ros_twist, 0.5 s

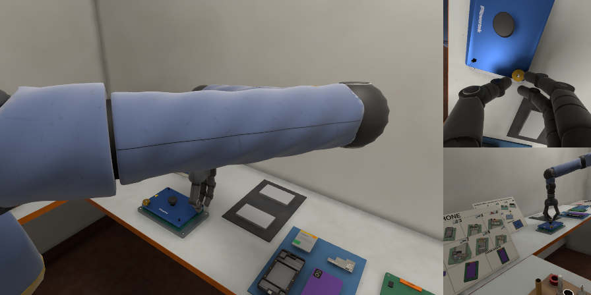R 646 -250 62, 0 -1 -100, 100 4 0, 16, tips 0 -22 177, 15 22 178, -15 11 175. Base. Camera -60 -607 695, 82 34 -47, 40 -91 4

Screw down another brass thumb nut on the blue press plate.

twist: {linear: {x: 0.000, y: 0.003, z: 0.001}, angular: {x: -0.01, y: 0.01, z: -0.02}}
gripper: {position: 0.034}
thumb: {thumb_x: 0.000, thumb_y: -0.036, thumb_z: 0.008}
index: {index_x: 0.000, index_y: 0.037, index_z: 0.005}
middle: {middle_x: 0.000, middle_y: 0.029, middle_z: 0.005}
cmd_vel: {linear: {x: 0.000, y: 0.000}, angular: {z: 0.002}}
